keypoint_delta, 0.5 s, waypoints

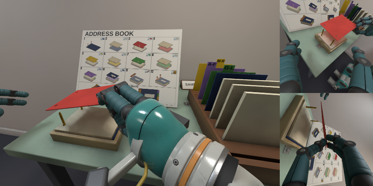R -57 109 176, -65 4 76, -13 -99 -5, 0, tips 0 -6 144, 12 6 146, -12 6 146. L -284 125 198, 79 43 44, 57 -26 -77, 126, tips 0 75 145, 12 -74 147, -12 -74 147. Base. Head 6 27. Camera 231, 0 45 89, 100 0 0

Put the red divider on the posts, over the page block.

R501522498500500502501500502t500528482i500476487m500477487 L500500500 B500500500
